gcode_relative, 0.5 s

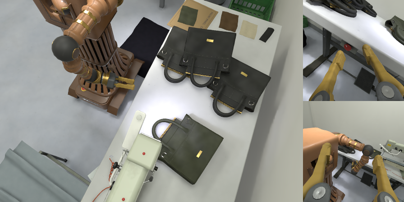R 354 -93 1238, -41 91 -7, 91 41 -7, 100. L 247 409 743, -31 91 -27, 70 41 58, 44. Camera 667 704 1750, -35 -15 -93, -41 91 1

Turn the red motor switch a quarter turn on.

T2 G91 G1 X-22.2 Y13.3 Z-43.7 A12.8 B-1.2 C-13.6 S43.8
